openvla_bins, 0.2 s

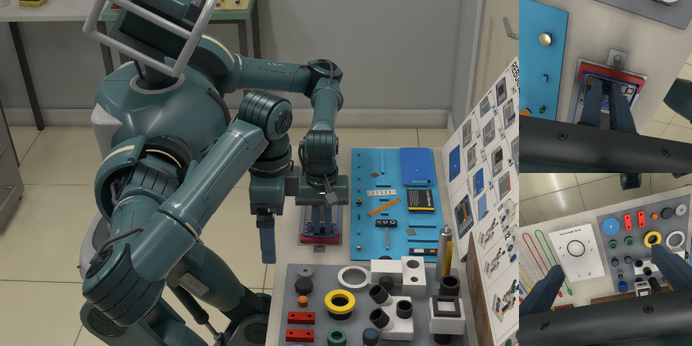R 20 89 1155, 6 82 57, 10 -58 81, 110. L 137 115 1611, 6 82 57, -100 1 9, 11. Base. Camera 1061, -6 -82 -57

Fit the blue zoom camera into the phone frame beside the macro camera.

128 128 128 128 128 128 255 128 131 130 128 133 131 23 128 128 128
